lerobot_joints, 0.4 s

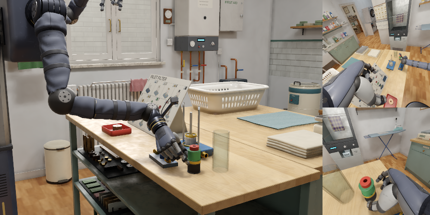R joints -7 25 11 84 -29 -75 145, 384 -616 50, 50 -44 -74, -66 -75 0, 40, tips 15 9 124, 15 84 125, 7 44 74, -10 41 66, -21 39 60. L joints 95 28 -53 104 100 -85 40, 425 -7 592, -26 -23 -94, -67 75 0, 47, tips 15 -4 125, 15 -89 126, 6 -43 74, -10 -40 66, -21 -39 59. Torso joints 924. Camera -324 -1482 436, 56 81 -19, 82 -57 0
{"right_j1.pos": -7.3, "right_j2.pos": 25.0, "right_j3.pos": 11.0, "right_j4.pos": 83.6, "right_j5.pos": -28.5, "right_j6.pos": -74.6, "right_j7.pos": 145.2, "right_grip.pos": 42, "right_thumb_x.pos": 15.2, "right_thumb_y.pos": 8.9, "right_thumb_z.pos": 124.4, "right_index_x.pos": 14.7, "right_index_y.pos": 83.9, "right_index_z.pos": 125.3, "right_middle_x.pos": 6.6, "right_middle_y.pos": 43.7, "right_middle_z.pos": 74.0, "right_ring_x.pos": -10.0, "right_ring_y.pos": 40.6, "right_ring_z.pos": 65.5, "right_little_x.pos": -21.4, "right_little_y.pos": 39.0, "right_little_z.pos": 59.6, "left_j1.pos": 94.9, "left_j2.pos": 28.3, "left_j3.pos": -53.0, "left_j4.pos": 104.4, "left_j5.pos": 99.9, "left_j6.pos": -85.3, "left_j7.pos": 39.6, "left_grip.pos": 49, "left_thumb_x.pos": 15.3, "left_thumb_y.pos": -3.9, "left_thumb_z.pos": 124.6, "left_index_x.pos": 14.9, "left_index_y.pos": -89.0, "left_index_z.pos": 125.6, "left_middle_x.pos": 6.2, "left_middle_y.pos": -43.3, "left_middle_z.pos": 74.4, "left_ring_x.pos": -9.6, "left_ring_y.pos": -39.9, "left_ring_z.pos": 66.2, "left_little_x.pos": -21.1, "left_little_y.pos": -39.1, "left_little_z.pos": 59.5, "t1.pos": 924.1}

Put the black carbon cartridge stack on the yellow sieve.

{"right_j1.pos": -2.7, "right_j2.pos": 26.2, "right_j3.pos": 8.9, "right_j4.pos": 75.0, "right_j5.pos": -28.6, "right_j6.pos": -70.8, "right_j7.pos": 147.3, "right_grip.pos": 41, "right_thumb_x.pos": 15.3, "right_thumb_y.pos": 8.7, "right_thumb_z.pos": 124.4, "right_index_x.pos": 14.7, "right_index_y.pos": 84.0, "right_index_z.pos": 125.3, "right_middle_x.pos": 6.6, "right_middle_y.pos": 43.0, "right_middle_z.pos": 73.5, "right_ring_x.pos": -9.9, "right_ring_y.pos": 40.5, "right_ring_z.pos": 64.9, "right_little_x.pos": -20.6, "right_little_y.pos": 39.1, "right_little_z.pos": 58.9, "left_j1.pos": 94.8, "left_j2.pos": 28.3, "left_j3.pos": -53.0, "left_j4.pos": 104.3, "left_j5.pos": 99.9, "left_j6.pos": -85.3, "left_j7.pos": 39.5, "left_grip.pos": 49, "left_thumb_x.pos": 15.2, "left_thumb_y.pos": -4.0, "left_thumb_z.pos": 124.6, "left_index_x.pos": 14.9, "left_index_y.pos": -88.4, "left_index_z.pos": 125.6, "left_middle_x.pos": 6.2, "left_middle_y.pos": -43.0, "left_middle_z.pos": 74.2, "left_ring_x.pos": -9.6, "left_ring_y.pos": -40.8, "left_ring_z.pos": 65.9, "left_little_x.pos": -20.9, "left_little_y.pos": -39.9, "left_little_z.pos": 59.1, "t1.pos": 924.2}
